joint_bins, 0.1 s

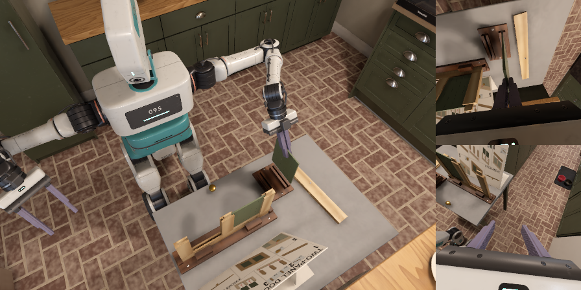R joints 142 99 -100 120 -74 96 4, 372 -394 352, 49 24 -84, 42 -91 -2, 74. L joints 98 94 -86 129 75 -74 38, 442 408 232, 54 5 -84, -3 100 4, 5. Torso joints 334. Base. Camera 848 -90 1171, -50 24 -83, 46 89 -2

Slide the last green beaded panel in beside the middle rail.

128 128 128 128 128 128 128 148 132 125 134 127 136 123 119 1 128 128 128 128
